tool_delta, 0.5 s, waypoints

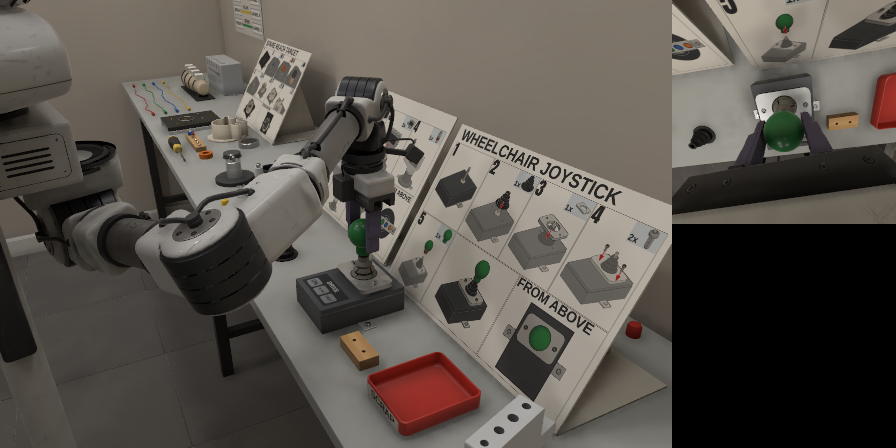R 27 419 822, -1 100 1, 48 1 -88, 46. Base. Camera 541, -2 43 90, 100 4 0

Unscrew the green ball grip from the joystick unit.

R501501499500500451490 B500500500
